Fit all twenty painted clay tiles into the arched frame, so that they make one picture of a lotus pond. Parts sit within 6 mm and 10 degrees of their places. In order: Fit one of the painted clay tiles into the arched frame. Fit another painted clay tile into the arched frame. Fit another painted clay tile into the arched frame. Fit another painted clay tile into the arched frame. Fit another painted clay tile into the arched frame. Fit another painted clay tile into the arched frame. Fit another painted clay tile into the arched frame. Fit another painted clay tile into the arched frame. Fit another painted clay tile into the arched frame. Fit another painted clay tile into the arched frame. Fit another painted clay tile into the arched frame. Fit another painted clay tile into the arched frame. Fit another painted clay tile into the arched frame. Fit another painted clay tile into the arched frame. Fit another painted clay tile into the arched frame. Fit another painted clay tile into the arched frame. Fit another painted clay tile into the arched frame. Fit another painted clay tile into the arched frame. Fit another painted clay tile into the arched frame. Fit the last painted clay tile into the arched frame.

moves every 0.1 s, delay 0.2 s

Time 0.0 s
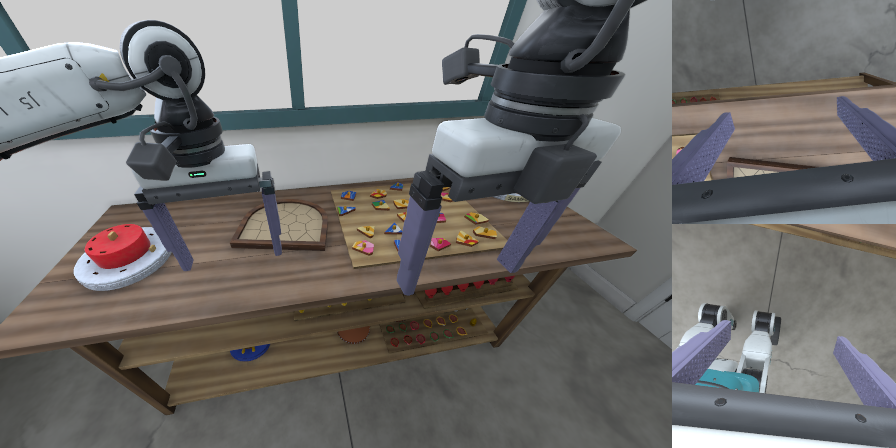C538 R537559299500600500597500524128e605482266 L459574321500600500403500476128e403522274 E486538

hold
E491502
E469506
E438513
E405520
E378526
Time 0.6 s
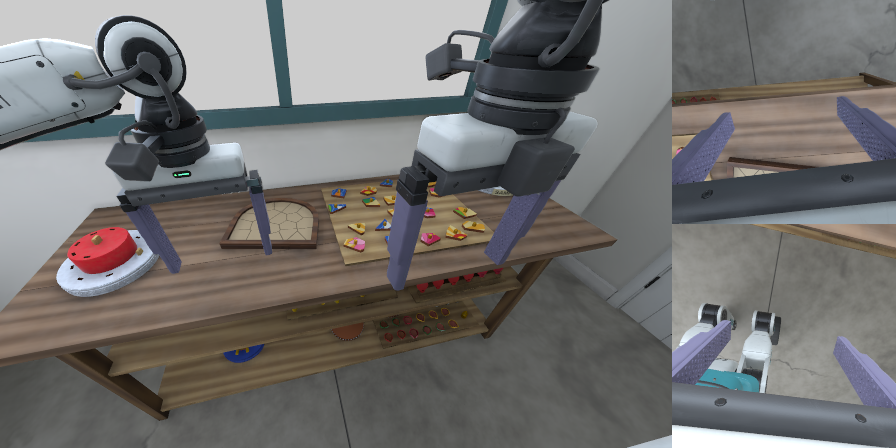C539 R532559302500600500595500530128e602482274 L453574318500600500405500470128e400521267 E482539

E362529
E357530
E365528
E385524
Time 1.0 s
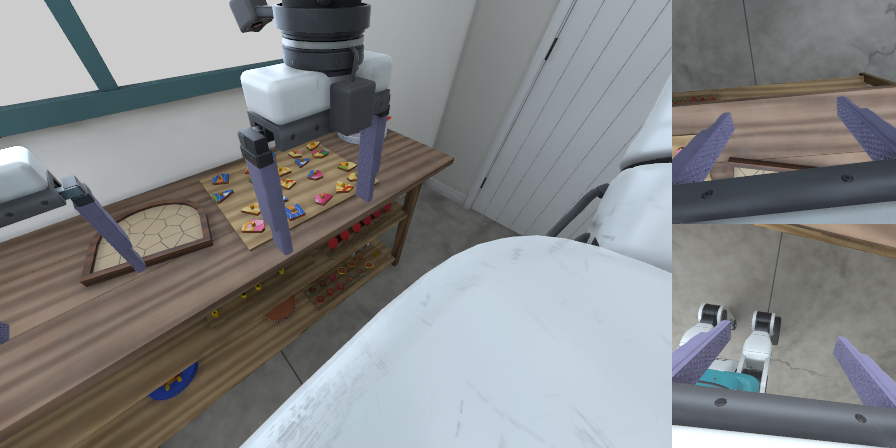C546 R492557309500600500567500574128e566480319 L415572284500600500433500426128e394519213 E452546

E416518
E451510
hold
hold
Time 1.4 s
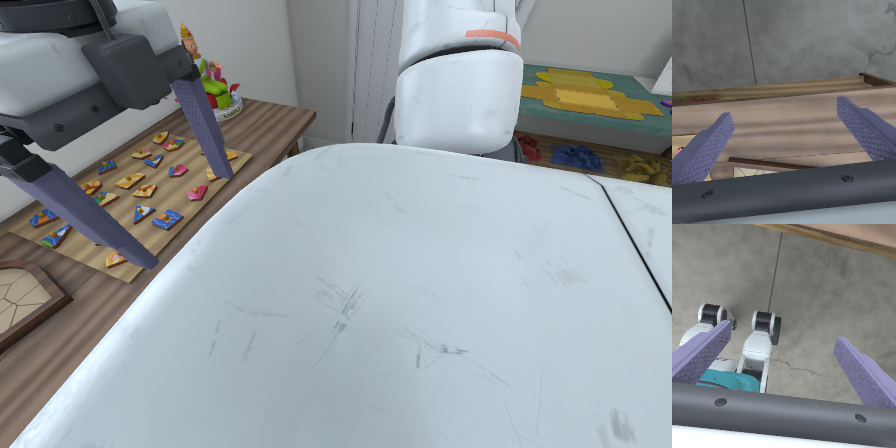C551 R457555298500600500526500597128e517478341 L400570239500600500474500403128e414517167 E425551

hold
hold
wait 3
B500500497
B500500491
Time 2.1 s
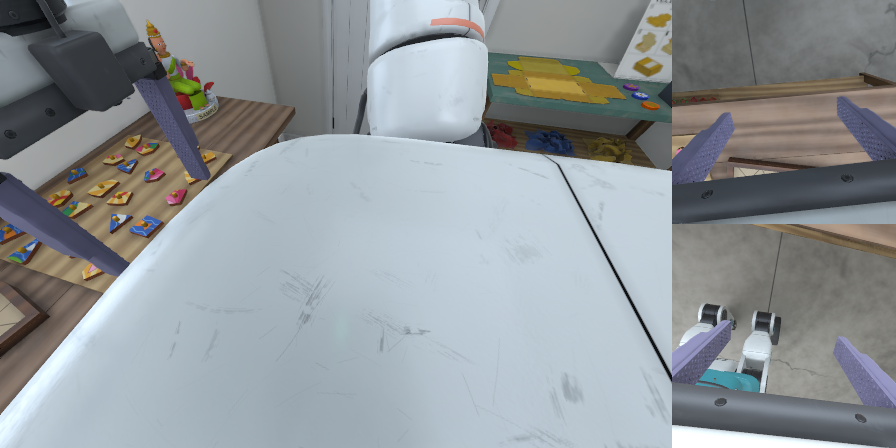C552 R453554295500600500521500598128e512478342 L400570235500600500479500402128e418517163 E422552

B500500485
B500500479
B500500474
L500500501 B500500469
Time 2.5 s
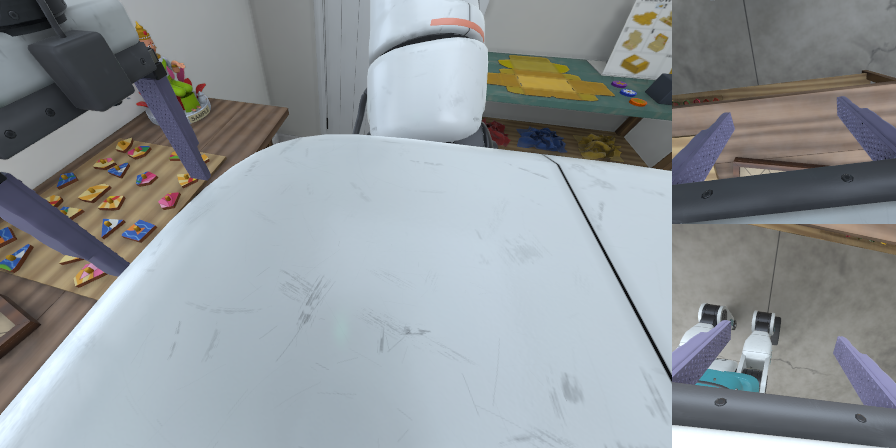C552 R453554295500600500521500598128e511478341 L400570235500600500479500402128e418517162 E422552

B500500463
B500500457
R501500501 B500500453
B500500448
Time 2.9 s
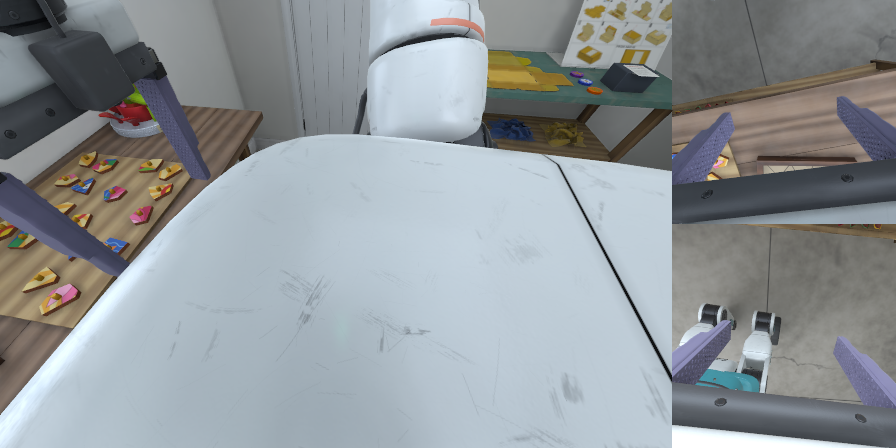C552 R453554295500600500521500598128e510478341 L399570235500600500479500402128e419517162 E422552

B500500444
B500500439
B500500435
L500500501 B500500432
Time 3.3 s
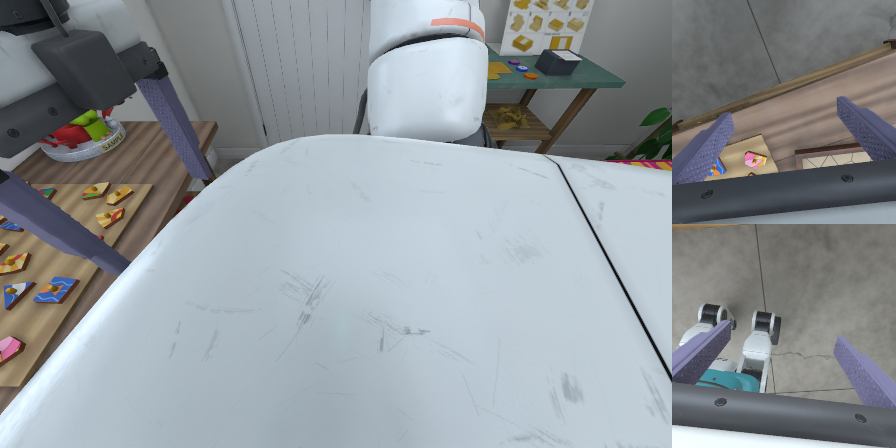C552 R454554296500600500521500598128e510478342 L400570235500600500479500402128e419517161 E422552

B500500429
B500500426
B500500423
B500500421
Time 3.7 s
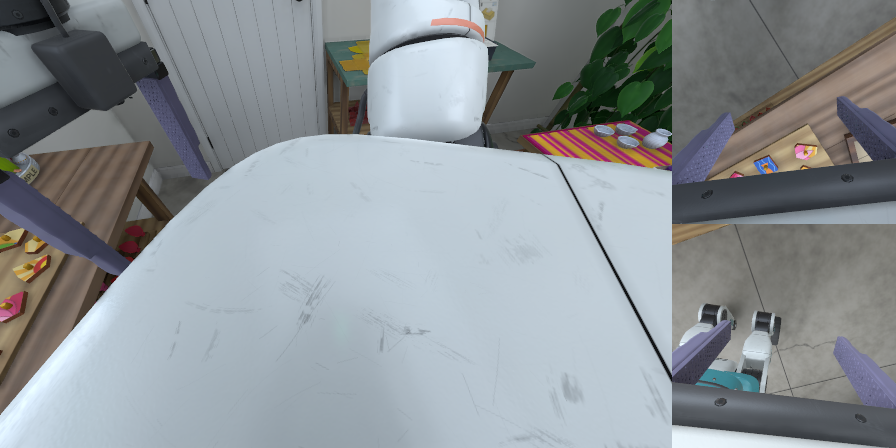C552 R454554296500600500521500598128e509478342 L399570235500600500479500402128e420517161 E422552

B500500419
B500500418
B500500416
B500500416
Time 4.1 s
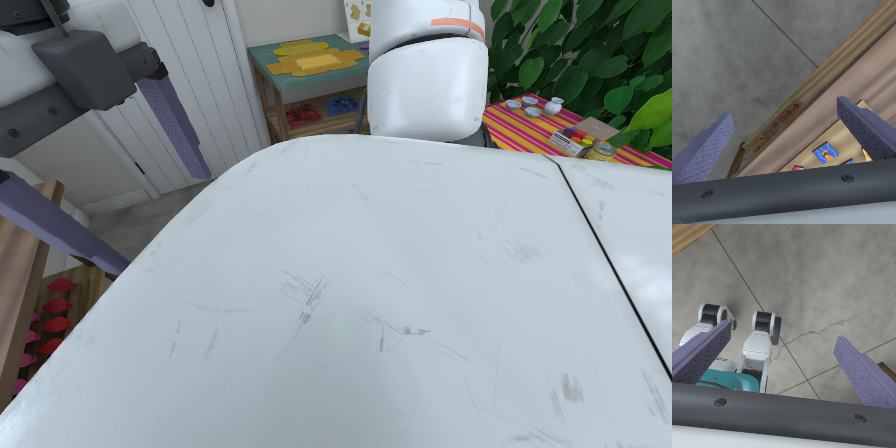C552 R454554296500600500521500598128e509478342 L399570235500600500479500402128e420517161 E422552

B500500416
B500500416
B500500416
B500500418
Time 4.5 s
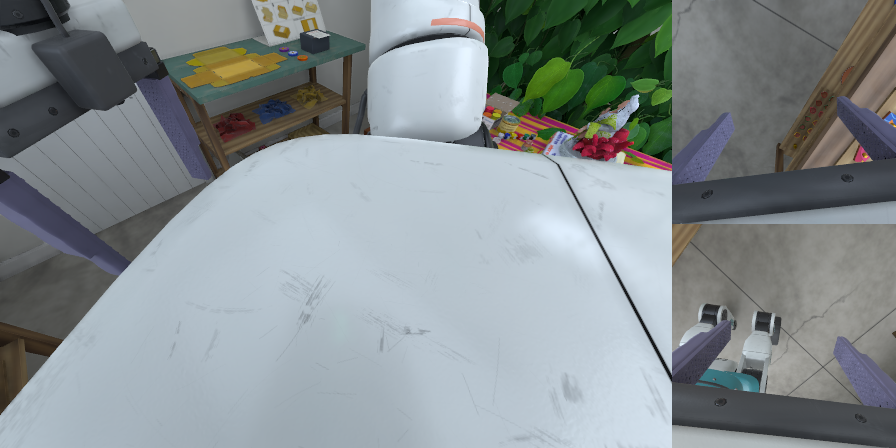C552 R454554296500600500521500598128e513478342 L399570235500600500479500402128e418517164 E422552

B500500419
B500500421
B500500423
B500500425
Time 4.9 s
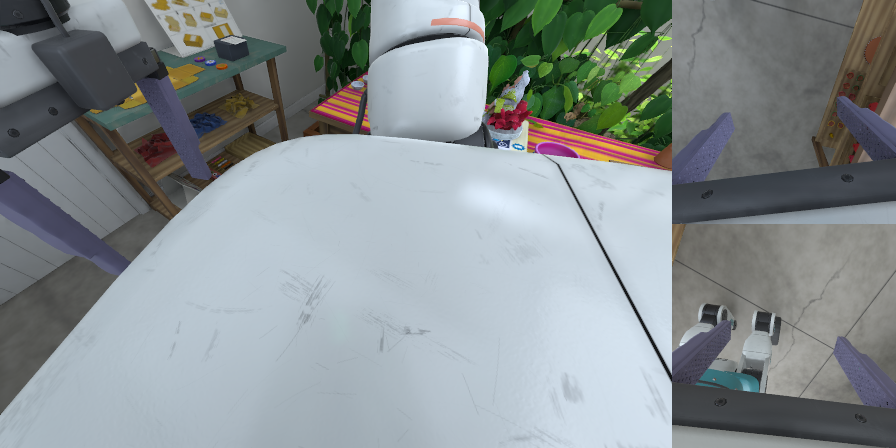C552 R454554296500600500521500598128e509478342 L399570235500600500479500402128e420517161 E422552

B500500428
B500500432
B500500436
B500500439
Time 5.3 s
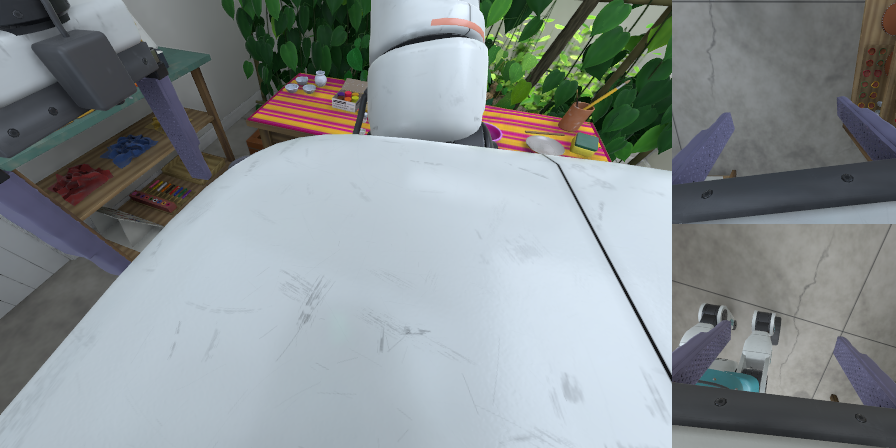C552 R454554296500600500521500598128e510478342 L399570235500600500479500402128e419517161 E422552

B500500443
B500500448
B500500453
L500500499 B500500458
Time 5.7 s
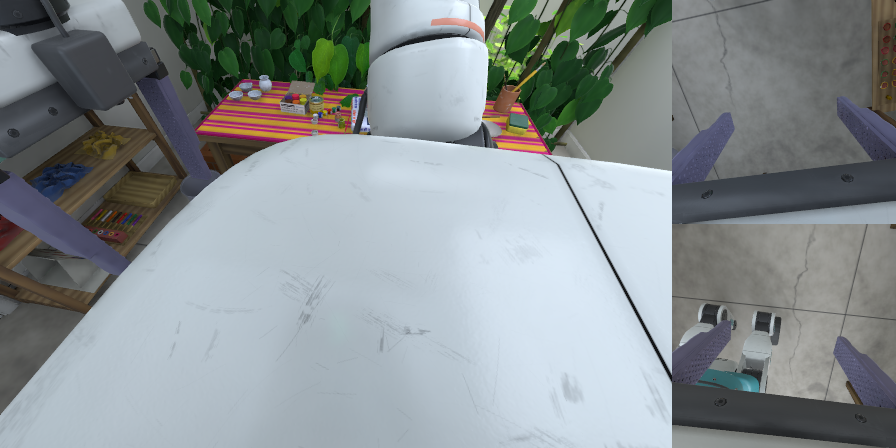C552 R454554296500600500521500598128e510478342 L399570235500600500479500402128e419517162 E422552

B500500463
B500500468
B500500473
B500500479
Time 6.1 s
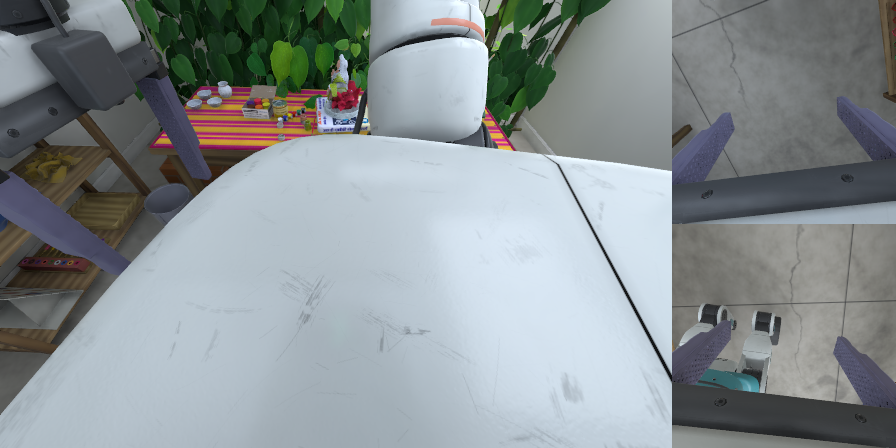C552 R454554296500600500521500598128e511478342 L399570235500600500479500402128e418517162 E422552

R499500499 B500500485
L500500499 B500500491
hold
B502500503
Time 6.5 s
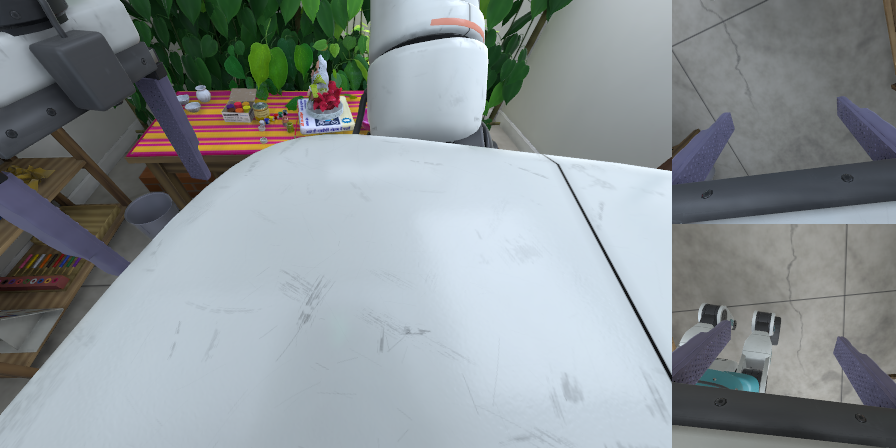C552 R453554295500600500521500598128e512478342 L399570235500600500479500402128e418517163 E422552

B506500509
B510500516
B514500523
L500500499 B517501530
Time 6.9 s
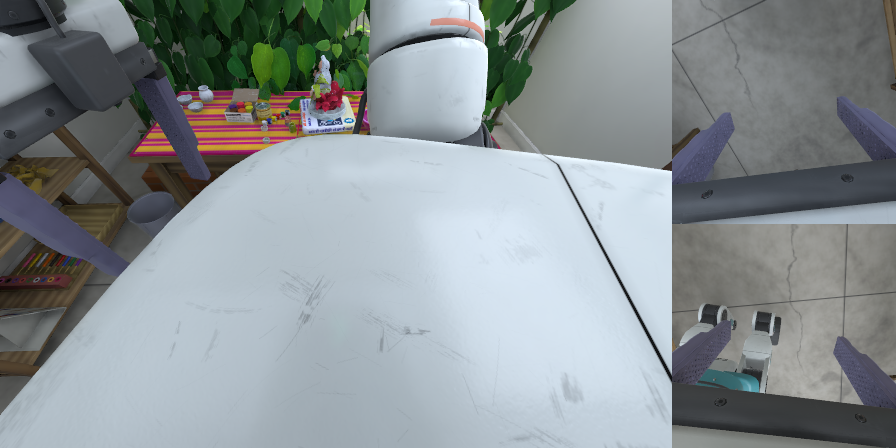C552 R453554295500600500521500598128e512478342 L399570235500600500479500402128e417517163 E422552

B521501536
R499500499 L499500499 B525501542
B528501548
B531501553
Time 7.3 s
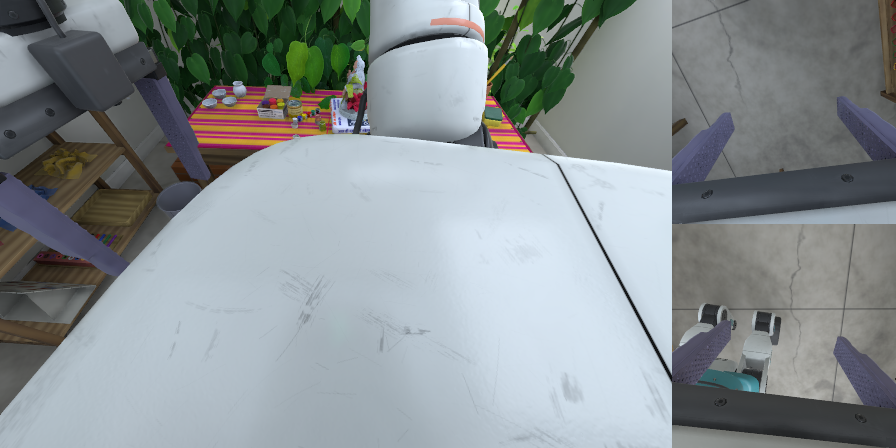C552 R453554295500600500521500598128e515478341 L400570234500600500479500402128e418517164 E422552

B534502558
B537502563
L500501499 B540502567
B542503571
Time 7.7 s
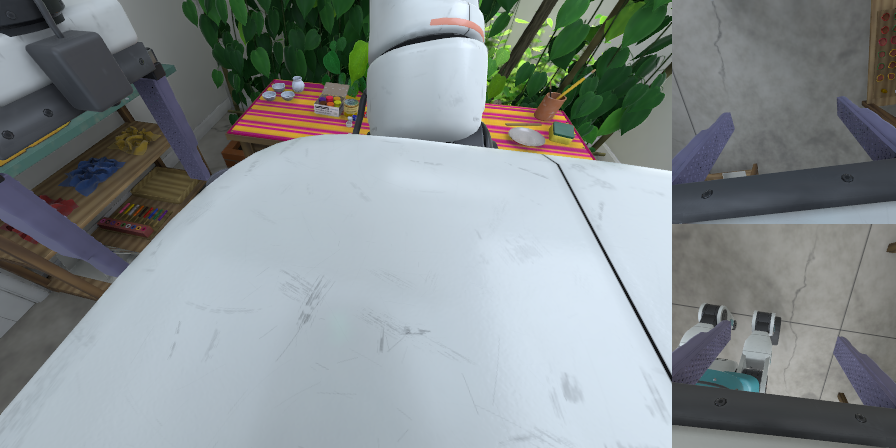C552 R453554295500600500521500598128e517478341 L399570234500600500479500402128e418517165 E422552

B544503574
B545503577
B547504579
B548504581
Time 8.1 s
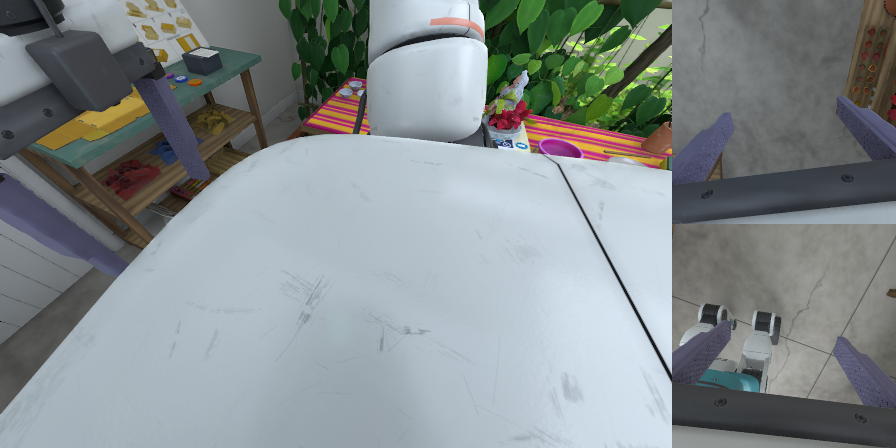C552 R453554295500600500521500598128e518478341 L400570234500600500479500402128e418517165 E422552

R499500499 L499500499 B548504582
B548504583
B549504583
B549503583
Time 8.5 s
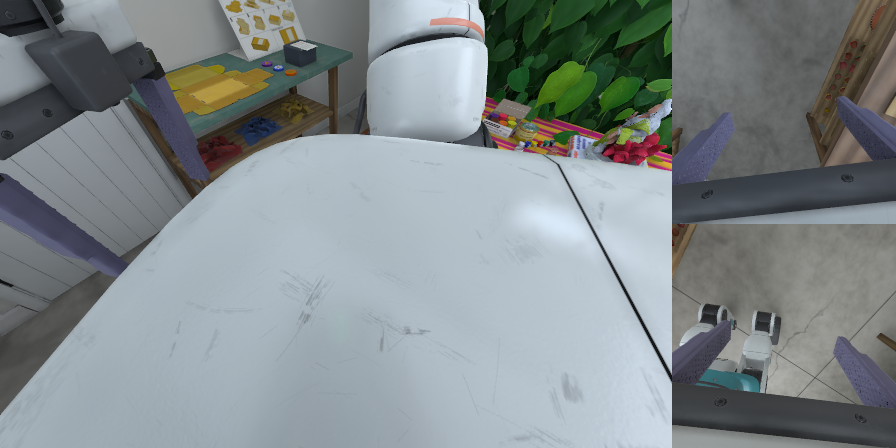C552 R453555295500600500521500598128e518477341 L399570234500600500479500402128e418517165 E422552

B548503582
B547504581
B546504578
B545503575
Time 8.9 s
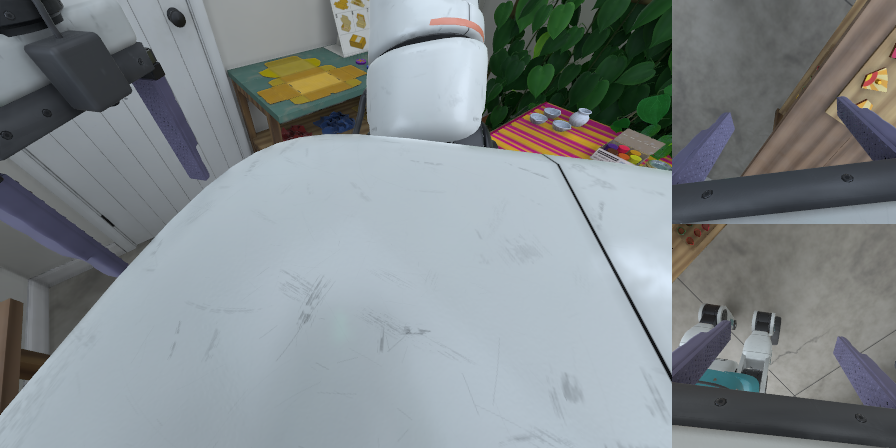C552 R453555295500600500521500598128e512477341 L399570234500600500479500402128e418517162 E422552

B543502572
B540502569
B538503565
B535503561
